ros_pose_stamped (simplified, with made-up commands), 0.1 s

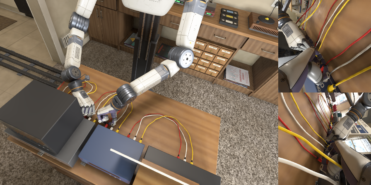R 597 -128 825, 54 1 -84, 17 98 12, 4, tips 18 33 106, 18 61 107, 7 44 72, -10 41 62, -22 40 57. L 607 -1 825, 54 16 -82, 8 97 24, 6, tips 19 -31 107, 19 -59 108, 7 -45 63, -10 -43 55, -22 -42 51. Camera 916 187 1572, -60 -10 -79, -30 95 10
right_pose: {position: {x: 0.5968, y: -0.1279, z: 0.8249}, orientation: {x: 0.100, y: 0.954, z: 0.035, w: 0.281}}
right_gripper: {position: 0.0040}
right_thumb: {thumb_x: 0.0179, thumb_y: 0.0333, thumb_z: 0.1057}
right_index: {index_x: 0.0181, index_y: 0.0608, index_z: 0.1072}
right_middle: {middle_x: 0.0065, middle_y: 0.0438, middle_z: 0.0724}
right_ring: {ring_x: -0.0097, ring_y: 0.0408, ring_z: 0.0625}
right_little: {little_x: -0.0217, little_y: 0.0398, little_z: 0.0566}
left_pose: {position: {x: 0.6067, y: -0.0010, z: 0.8251}, orientation: {x: 0.074, y: 0.952, z: 0.106, w: 0.277}}
left_gripper: {position: 0.0059}
left_thumb: {thumb_x: 0.0187, thumb_y: -0.0312, thumb_z: 0.1067}
left_index: {index_x: 0.0187, index_y: -0.0592, index_z: 0.1078}
left_middle: {middle_x: 0.0066, middle_y: -0.0449, middle_z: 0.0626}
left_ring: {ring_x: -0.0099, ring_y: -0.0433, ring_z: 0.0554}
left_little: {little_x: -0.0219, little_y: -0.0417, little_z: 0.0505}

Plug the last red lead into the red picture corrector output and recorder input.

right_pose: {position: {x: 0.5905, y: -0.1275, z: 0.8217}, orientation: {x: 0.100, y: 0.954, z: 0.034, w: 0.280}}
right_gripper: {position: 0.0061}
right_thumb: {thumb_x: 0.0179, thumb_y: 0.0336, thumb_z: 0.1058}
right_index: {index_x: 0.0173, index_y: 0.0642, index_z: 0.1082}
right_middle: {middle_x: 0.0065, middle_y: 0.0437, middle_z: 0.0737}
right_ring: {ring_x: -0.0097, ring_y: 0.0408, ring_z: 0.0641}
right_little: {little_x: -0.0217, little_y: 0.0399, little_z: 0.0579}
left_pose: {position: {x: 0.5999, y: -0.0004, z: 0.8221}, orientation: {x: 0.074, y: 0.952, z: 0.106, w: 0.277}}
left_gripper: {position: 0.0051}
left_thumb: {thumb_x: 0.0178, thumb_y: -0.0323, thumb_z: 0.1067}
left_index: {index_x: 0.0188, index_y: -0.0607, index_z: 0.1078}
left_middle: {middle_x: 0.0066, middle_y: -0.0433, middle_z: 0.0692}
left_ring: {ring_x: -0.0099, ring_y: -0.0412, ring_z: 0.0595}
left_little: {little_x: -0.0214, little_y: -0.0397, little_z: 0.0541}
